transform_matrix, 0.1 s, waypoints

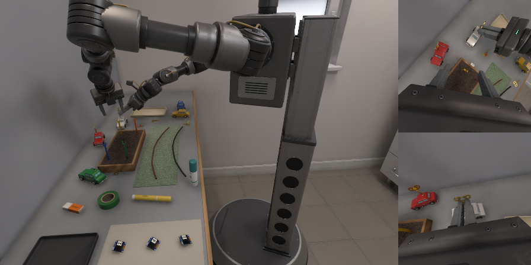R 717 47 73, 73 39 -56, 47 -88 0, 5. L 627 197 159, 28 -39 -88, -65 -75 12, 64. Base. Camera -34 904 520, 32 -82 -48, -94 -34 -3
right matrix: 0.496 0.466 0.733 0.717 0.262 -0.885 0.385 0.047 0.828 0.001 -0.561 0.073; gripper: 0.005
left matrix: 0.709 -0.645 0.285 0.627 -0.531 -0.754 -0.387 0.197 0.465 0.123 -0.877 0.159; gripper: 0.064
base: 0.000 0.000 0.000

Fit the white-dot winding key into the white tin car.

right matrix: 0.494 0.465 0.735 0.718 0.263 -0.885 0.383 0.047 0.829 0.004 -0.559 0.073; gripper: 0.000
left matrix: 0.542 -0.765 0.348 0.669 -0.628 -0.644 -0.437 0.263 0.558 0.018 -0.830 0.134
